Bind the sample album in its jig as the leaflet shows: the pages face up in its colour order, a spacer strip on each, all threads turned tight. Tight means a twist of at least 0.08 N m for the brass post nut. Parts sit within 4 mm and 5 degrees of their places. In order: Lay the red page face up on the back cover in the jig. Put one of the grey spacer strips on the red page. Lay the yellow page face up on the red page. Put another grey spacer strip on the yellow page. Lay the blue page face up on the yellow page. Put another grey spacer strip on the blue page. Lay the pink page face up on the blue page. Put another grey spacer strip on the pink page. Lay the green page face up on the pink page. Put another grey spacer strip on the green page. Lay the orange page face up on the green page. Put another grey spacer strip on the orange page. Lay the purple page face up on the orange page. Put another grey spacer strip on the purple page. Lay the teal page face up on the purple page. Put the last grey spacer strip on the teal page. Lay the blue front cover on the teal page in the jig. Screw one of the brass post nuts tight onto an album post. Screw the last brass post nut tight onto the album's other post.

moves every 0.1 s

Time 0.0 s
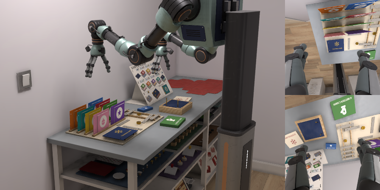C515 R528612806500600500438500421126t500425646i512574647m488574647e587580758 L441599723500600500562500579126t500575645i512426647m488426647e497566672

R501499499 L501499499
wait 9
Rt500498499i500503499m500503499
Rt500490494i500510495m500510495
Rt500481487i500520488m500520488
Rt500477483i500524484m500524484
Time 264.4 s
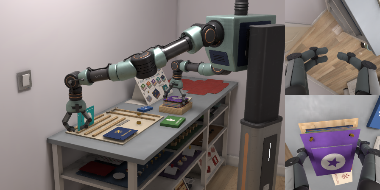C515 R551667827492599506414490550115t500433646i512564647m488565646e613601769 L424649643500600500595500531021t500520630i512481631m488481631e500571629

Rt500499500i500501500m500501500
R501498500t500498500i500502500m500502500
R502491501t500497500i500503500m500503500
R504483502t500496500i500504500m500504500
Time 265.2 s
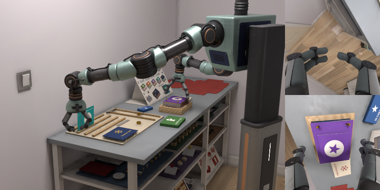C515 R555658830492599506414489549126t500420643i512579644m488579644e615602769 L424649643500600500595500531021t500520630i512481631m488481631e500571629

R506493504
hold
R501498500
hold
hold
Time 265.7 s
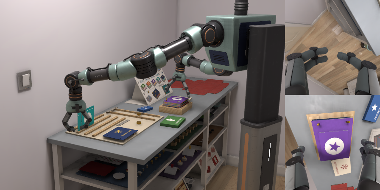C515 R556656831492599506414490549126t500419642i512579644m488580644e616602770 L424649643500600500595500531021t500520630i512481631m488481631e500571629

R502494500
R502490500
R501488500
R501489499
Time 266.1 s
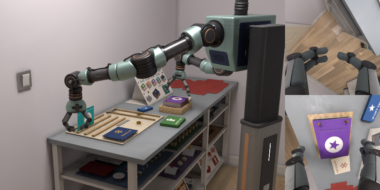C515 R556654831492599506414490549126t500419642i512579644m488580644e616602770 L424649643500600500595500531021t500520630i512481631m488481631e500571629

hold
R502497500
hold
hold
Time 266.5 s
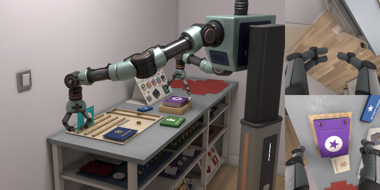C515 R556652831492599506414490549126t500419642i512579644m488580644e615602770 L424649643500600500595500531021t500520630i512481631m488481631e500571629

B500500499
B501499491
B503498477
B505496460
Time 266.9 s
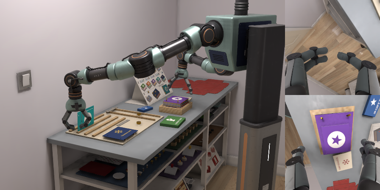C515 R560652833492599507415490552126t500419642i512579644m488580644e618602771 L423649649500600501596500528021t500520630i512481631m488481631e499571633

B506495446
B507493434
B508493429
B508493429
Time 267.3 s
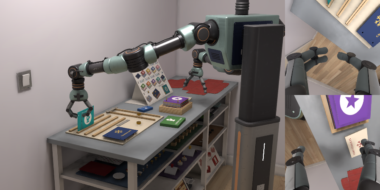C515 R591652848493599508427490568126t500419642i512579644m488580644e633602774 L420649695500600500600500508021t500520630i512481631m488481631e491571659

B507494432
B506494441
B505496454
R500498498500500500500 B504497468
